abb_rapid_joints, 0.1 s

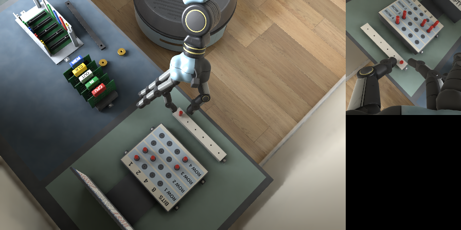R joints 1 46 20 93 104 -19 -26, 931 180 875, 60 3 -80, 20 -97 11, 28, tips 0 -29 176, 30 123 158, 0 22 178, -30 121 160. Torso joints 435. Base. Camera 1255 201 1783, -31 -4 -95, -27 96 4
MoveAbsJ [0.5,46.0,20.5,92.8,104.4,-18.6,-26.0], vmax, fine, tool0;
g_MoveTo 27.7;
Set_thumb [0.0,-29.5,175.6];
Set_index [30.3,123.2,158.0];
Set_middle [0.0,21.5,178.0];
Set_ring [-30.3,120.9,160.3];
Set_torso [435.1];
Set_base [0.0,0.0,0.0];

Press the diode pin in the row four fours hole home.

MoveAbsJ [-0.8,46.9,18.7,92.8,102.2,-17.5,-23.1], vmax, fine, tool0;
g_MoveTo 27.2;
Set_thumb [0.0,-28.5,175.6];
Set_index [30.3,124.9,156.5];
Set_middle [0.0,23.1,178.9];
Set_ring [-30.3,124.3,156.4];
